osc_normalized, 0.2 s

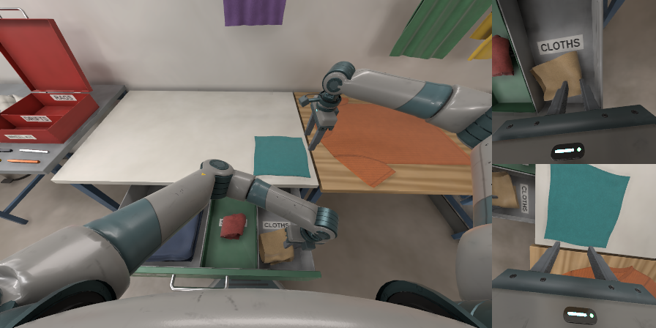R 637 -263 313, 9 0 -100, 100 0 9, 70. L 295 -181 62, 0 16 -99, 0 -99 -16, 29. Base. Head 0 51. Camera 131 -3 794, 62 0 -78, 0 -100 0

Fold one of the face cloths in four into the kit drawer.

[0.000, 0.000, 0.000, 0.000, 0.000, 0.000, -0.10, 0.001, -0.009, 0.105, -0.051, 0.000, 0.001, 0.48, 0.000, 0.000, 0.000, 0.000, 0.000]
